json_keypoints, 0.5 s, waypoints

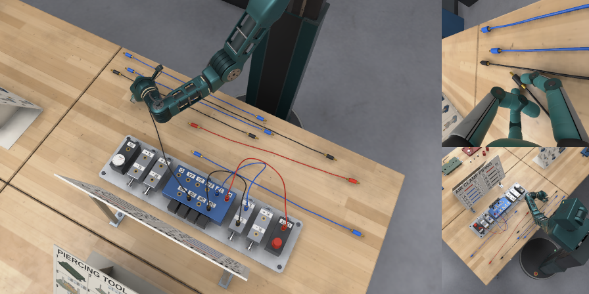R 361 -395 27, -34 -58 -74, 37 64 -67, 30, tips 0 30 107, 17 10 153, -18 10 152. Base. Camera 975 245 1233, -40 -19 -90, -46 89 2
{"arm": {"points": [401.5, -325.8, 115.6, 351.5, -411.6, 43.5, 370.1, -379.2, 9.7], "thumb": [0.0, 30.1, 106.9], "index": [17.3, 10.0, 152.6], "middle": [-17.7, 10.2, 152.1]}, "base": [0.0, 0.0, 0.000]}

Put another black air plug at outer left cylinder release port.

{"arm": {"points": [398.2, -333.1, 106.7, 347.8, -418.6, 34.6, 366.8, -386.2, 0.7], "thumb": [0.0, 30.0, 106.9], "index": [17.4, 10.0, 152.8], "middle": [-17.0, 9.8, 153.7]}}
